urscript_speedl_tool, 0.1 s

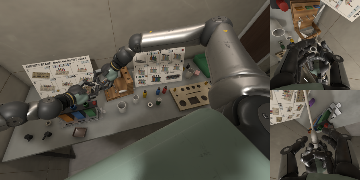R -204 476 371, -69 70 -19, 67 50 -55, 39, tips 0 -30 145, 23 28 146, 0 27 146, -23 -22 97. L -223 464 341, 31 54 78, -46 -64 62, 13, tips 0 13 144, 23 -8 144, 0 -18 148, -23 -5 144. Base. Head -26 55. Camera 742, 0 82 57, 100 0 0

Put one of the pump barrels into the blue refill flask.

speedl(in_tool([0.000, -0.006, -0.097, 0.00, 0.00, 0.00]), a=5) # right
rq_move(175) # right
set_thumb([0.000, 0.000, 0.000]) # right
set_index([0.000, 0.000, 0.000]) # right
set_middle([0.000, 0.000, 0.000]) # right
set_ring([0.000, 0.000, 0.000]) # right
speedl(in_tool([0.000, 0.000, 0.000, 0.00, 0.00, 0.00]), a=5) # left
rq_move(255) # left
set_thumb([0.000, 0.000, 0.000]) # left
set_index([0.000, 0.000, 0.000]) # left
set_middle([0.000, 0.000, 0.000]) # left
set_ring([0.000, 0.000, 0.000]) # left
set_base([0.000, 0.000, 0.00])
set_head([0.00, 0.00])
